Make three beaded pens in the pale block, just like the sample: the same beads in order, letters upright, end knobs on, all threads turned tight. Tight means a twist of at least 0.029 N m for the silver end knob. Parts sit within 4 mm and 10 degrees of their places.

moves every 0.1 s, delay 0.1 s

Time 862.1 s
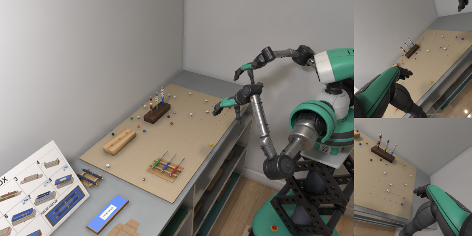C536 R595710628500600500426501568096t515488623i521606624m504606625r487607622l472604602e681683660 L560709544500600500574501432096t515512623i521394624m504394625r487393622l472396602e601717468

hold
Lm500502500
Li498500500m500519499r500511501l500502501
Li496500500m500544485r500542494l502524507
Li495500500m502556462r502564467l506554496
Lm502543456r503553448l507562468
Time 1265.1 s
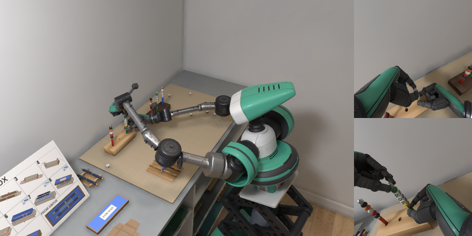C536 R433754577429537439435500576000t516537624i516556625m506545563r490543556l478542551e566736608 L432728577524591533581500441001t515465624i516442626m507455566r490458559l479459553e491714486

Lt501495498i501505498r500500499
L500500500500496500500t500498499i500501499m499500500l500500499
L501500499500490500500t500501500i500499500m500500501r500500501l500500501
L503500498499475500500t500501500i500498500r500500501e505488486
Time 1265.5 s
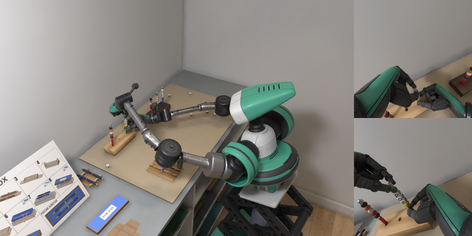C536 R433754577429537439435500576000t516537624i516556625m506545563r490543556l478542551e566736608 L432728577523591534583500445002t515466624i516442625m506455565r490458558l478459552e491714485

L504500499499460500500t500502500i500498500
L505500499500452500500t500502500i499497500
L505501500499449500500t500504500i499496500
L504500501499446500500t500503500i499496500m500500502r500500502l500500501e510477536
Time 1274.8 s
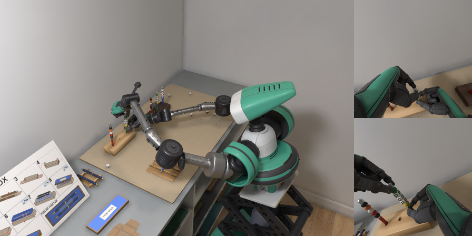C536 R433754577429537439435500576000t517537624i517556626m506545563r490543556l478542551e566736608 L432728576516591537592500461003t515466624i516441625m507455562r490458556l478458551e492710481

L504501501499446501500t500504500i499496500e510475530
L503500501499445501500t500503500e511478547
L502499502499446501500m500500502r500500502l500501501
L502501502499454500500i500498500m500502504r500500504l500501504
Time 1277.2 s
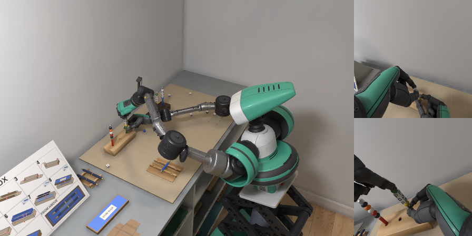C536 R433754577429537439435500576000t516537624i517556626m506545563r490543556l478542551e566736608 L432728576491592539598501521000t516465624i516443625m506456569r490460561l479460555e495704486

L499500499501503500500m500500497r500499497l500500498
L498500499501519500500
L498499500500537499500m500500497l500499499e495514482
L496499500500545500500
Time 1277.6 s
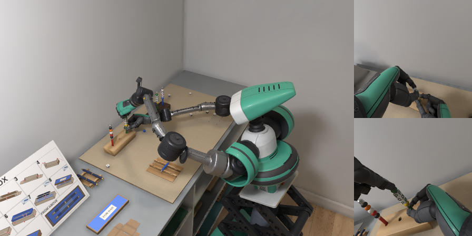C536 R433754577429537439435500576000t517537625i517556626m506545563r490543556l478542551e566736608 L432728577496592540600500509000t516465624i516443625m506456565r491459557l479460552e494706484

L496498500501543500500m500499498r499499499l500499499
L498499500501527500500
R500500500
Lr500498499l500499500
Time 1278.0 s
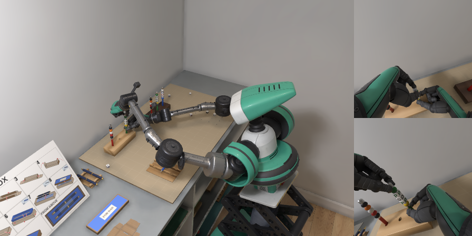C536 R433754577429537439435500576000t517537625i517556625m506545563r490543556l478542551e566736607 L432728576518592535589499455001t516465624i516443625m506455563r490459556l478459551e492712483

L501499500501500500500
L500499500
Lt499494498i501506498
L500499500500497500500t500498499i501502499r500501500
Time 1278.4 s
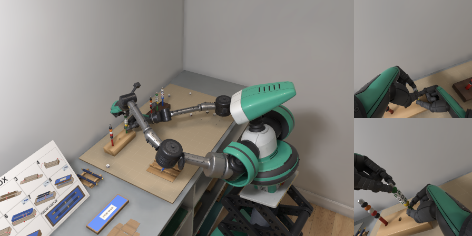C536 R433754577429537439435500576000t517537625i517556625m506545563r490543556l478542551e566736607 L432728577519592536588500453001t516465624i516443625m506455563r490457556l478458551e491712482

L501499499500490500500t500501500i500499500
L503499499499474500500t500501500i500499500e506487494
L505500499499459500500t500502500i499498500
L506500500499449501500t500503500i499498500
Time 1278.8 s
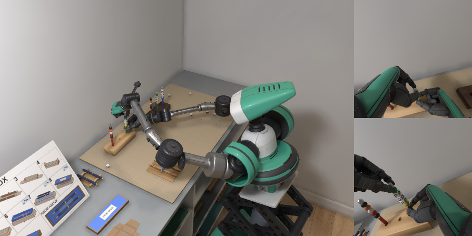C536 R433754577429537439435500576000t517537625i517556625m506545563r490543556l478542551e566736607 L432728576512592538596499471003t516466624i516441625m506455563r490458556l478458551e492710481

L504501501499445501500t500504500i499496500e510477535
L503499501499451501500e511480543
L502499501499461501500i500498500
L502500500499478501500i500499500m500501505r500501504l500500502
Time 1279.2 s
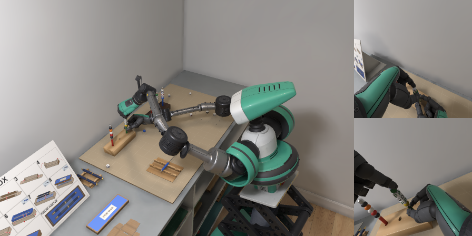C536 R433754577429537439435500576000t517537625i517556626m506545563r490543556l478542551e565736607 L432728576482591536590500544009t516470624i515438625m506455563r490458556l478458551e496701492

L501500500499492500500i500499500m500501504r500501503l501502505
Lt499500500m500501508r500501507l501503505
Lr500501505l501502505
L501500500r500500504l500500503
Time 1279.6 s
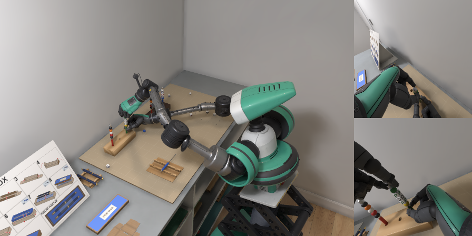C536 R433754577429537439435500576000t517537625i517556626m506545563r490543556l478542551e565736607 L432728576475591532579500561009t516470624i515436625m507456567r490459560l479460555e498700499

Lm500500502r500500502l500500502
Lt500495500i501505500m500500503r500500503l500500502
L499499499500501500500i500505500
Li500505500
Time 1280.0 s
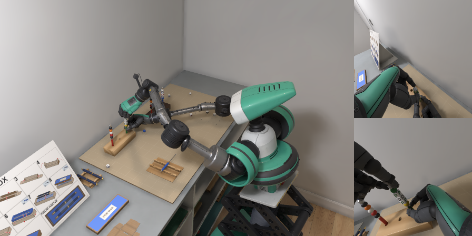C536 R433754577429537439435500576000t517537625i517556626m506545563r490543556l478542551e566736607 L433728576475592532579501561008t515470624i515437626m507457572r490459564l479461559e498700499

L499500500501502500500t500496500i500505500
L500500500501507500500t500496500i501505500
L500499499500516500500t500499499i500502499
L499499499500527500500t500495498i501506498m500500499r500500499l500500499e495504471
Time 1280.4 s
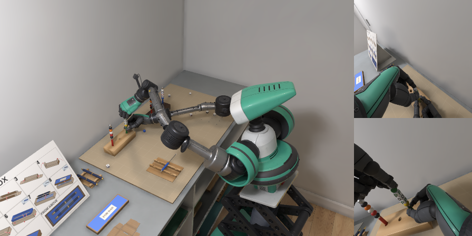C536 R433754577429537439435500576000t517537625i517556626m506545563r490543556l478542551e566736607 L432728577477591533582500557002t515465625i516442626m507457574r490460566l479461560e497701497

L498499499500536500500t500491497i501509497m500500497r500500497l500500497
L498499499501538500500i501508497l501500497
L498499500501534499500i501509497m500500497r500500497
L498499500501524500500m500500497r500500497l501499498
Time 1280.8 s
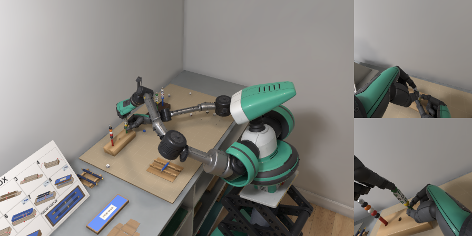C536 R433754577429537440435500576000t517537625i517556626m506545563r490543556l478542551e566736607 L432728577495592540599500513000t516465624i516443626m507457572r490460564l479461557e494705485

Rt501519493 L499499500501511500500m500500497l500500498
L500499500501503500500m500500497r500500497l500500498
L501499500m500500497r500500497l500500498
hold
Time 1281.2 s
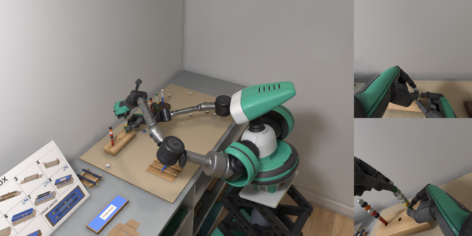C536 R433754577429537439435500576000t517537625i517556626m506545563r490543556l478542551e566736607 L432728577504591540600500491000t516465624i516443625m507456568r490460561l479460555e493708482

L500499500500508500500m500500497r500499497l500499498
L499499500500522500500e498505498
L497499500500531500500m500500497l500499498
L497499500500534500500
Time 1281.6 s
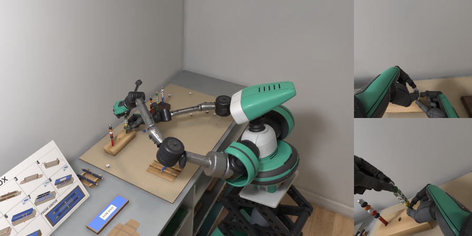C536 R433754577429537439435500576000t517537625i517556626m506545563r490543556l478542551e566736607 L432728577510592539597500475000t516465624i516443625m507456565r490459558l479459553e493709481

L498499501501527500500t499494498i501506498m500499499r499498499
L500499501501513500500t500497499i501503499m500499501r499499501l500500501
Lm500500503r499500502l500501502
Lt502498500r500501503
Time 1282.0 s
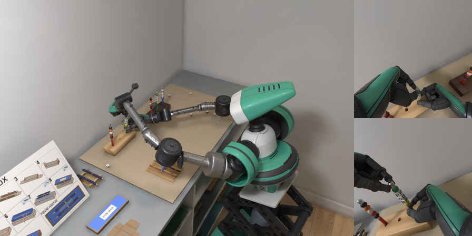C536 R433754578429537439435500576000t517537625i517556625m506545563r490543556l478542551e566736608 L431728577523591533582500443000t514463624i516444625m507456563r490458557l478459551e491713485

Li500504499m500501503l501501502
L500500500500498500500t501499500i500502500m499500500r500499500l501500500
L501500500500496500500t499500500i500499500m500500498r500499498l500499499
L502500499500486500500t499501500m500500498
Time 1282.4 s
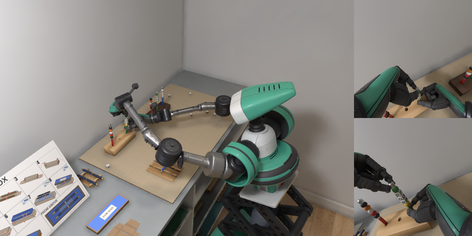C536 R433754578429537439435500576000t517537625i517556626m506545563r490543556l478542551e566736608 L431728577523591533582500443000t514464624i516444625m507456567r490459559l479460554e491713485

L502500499500472500500t500502500i500498500m501500499r500500499
L503501499499462500500t501503500i500498500e507483493
L504501499499456500500t501503500i500497500
L504500500499454501500t501504499i500496499
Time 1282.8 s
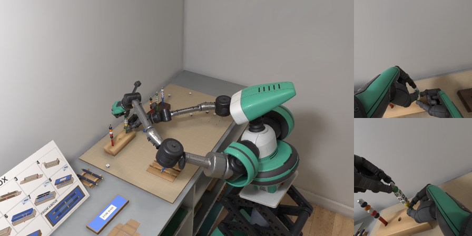C536 R433754577429537439435500576000t517537625i517556626m506545563r490543556l478542551e566736607 L432728577510591539597499476003t513466624i516441626m507456565r490458558l478459553e493709481

L503500500499453501500i499496500e509479531
L503501500499457501500t500502500m499501503r500502503l501502503
L502500501499464501500t500501501m499502504r500503504l500501503
L501500501499475500500t501501501m499500507r500501506l500500503
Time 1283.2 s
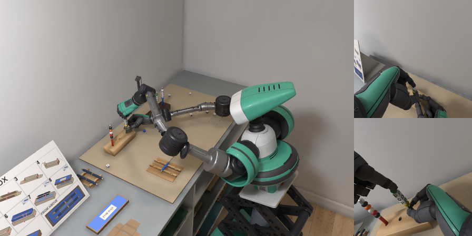C536 R433754577429537439435500576000t517537625i517556626m506545563r490543556l478542551e565736607 L432728576483591537591500542008t514469623i516437625m507456566r490459558l478459553e496701491

L501500500499488500500l500500503
Lr500499503l500500503
Lm500500502r500500502l500500502
Lm500500502r500500502
